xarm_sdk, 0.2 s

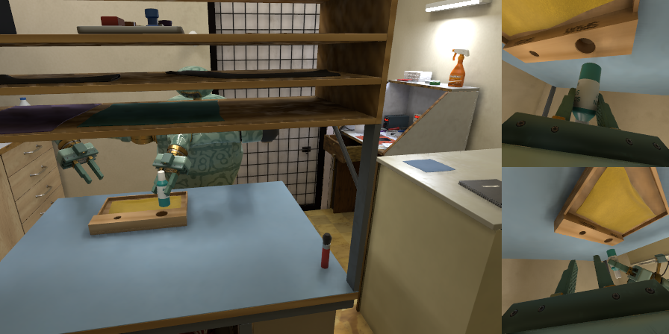R 471 -359 161, 52 55 -66, -72 69 0, 31. L 560 -143 133, 66 -39 -64, 50 87 -1, 35. Base. Camera 1502 -35 544, -92 18 -35, 19 98 -1
right.set_servo_cartesian([471.2, -358.7, 160.5, -179.9, 49.1, -133.5])
right.set_gripper_position(236)
left.set_servo_cartesian([559.7, -142.7, 132.7, -179.5, 49.9, 150.4])
left.set_gripper_position(270)
base.move(0.0, 0.0, 0.0)

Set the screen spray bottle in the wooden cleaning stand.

right.set_servo_cartesian([471.3, -358.4, 160.6, -179.9, 49.1, -133.5])
left.set_servo_cartesian([549.3, -155.6, 125.5, -179.4, 50.0, 149.5])
left.set_gripper_position(194)
base.move(0.1, -0.2, 0.0)
